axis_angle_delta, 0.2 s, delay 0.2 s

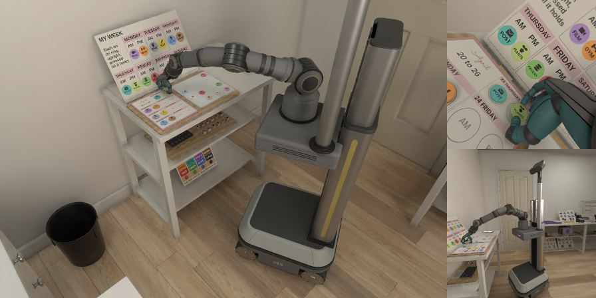R 664 -2 25, 0 0 -100, 94 -33 0, 15, tips 14 20 91, 14 58 92, 5 37 54. Base. Camera -86 1085 877, 29 -67 -68, -92 -39 -1

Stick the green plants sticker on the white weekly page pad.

position: 0.1 0.2 -0.9; gripper: 1.1; thumb: 0.0 0.2 -0.1; index: 0.0 -0.2 -0.1; middle: 0.0 0.0 0.1
base: 0.0 0.0 0.0
